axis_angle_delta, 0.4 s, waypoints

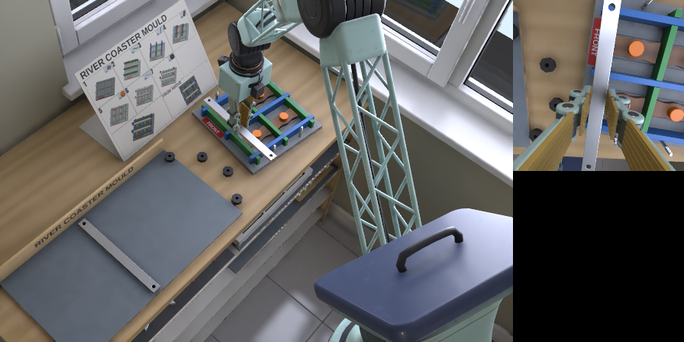R 718 -310 908, -1 2 -100, -10 -99 -2, 23. Camera 72 567 2289, 30 -47 -83, -76 -65 9

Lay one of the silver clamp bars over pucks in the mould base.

position: 0.5 -12.3 0.0; rotation: -0.56 -0.17 -0.81 1.8; gripper: 0.0
